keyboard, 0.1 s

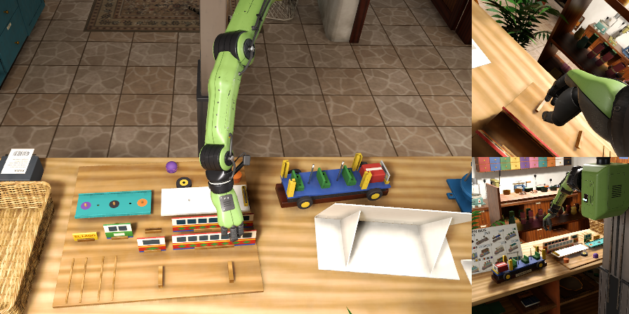R 34 1006 710, 0 99 14, 30 14 -94, 21, tips 15 29 124, 24 65 125, 6 65 126, -10 40 66. Base. Camera 1172, 3 72 70, 100 -4 0

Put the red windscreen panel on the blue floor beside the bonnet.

B -5 0 -0.4
